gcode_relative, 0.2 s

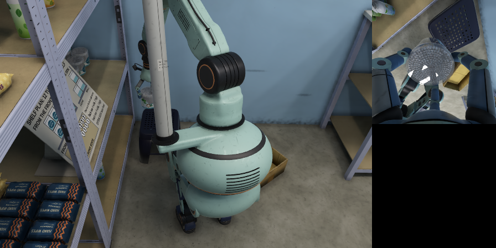R 440 157 496, -1 3 -100, 20 -98 -3, 79, tips 0 -56 147, 36 24 147, -35 24 146. Base. Camera -793 362 1393, 71 -23 -66, -29 -96 2

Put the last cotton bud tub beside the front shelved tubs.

G91 G1 X-4.5 Y46.2 Z30.5 A-0.1 B-0.8 C3.4 S63.8
M100 (index) 1.1 1.1 0.0
M100 (middle) 0.1 1.3 0.1
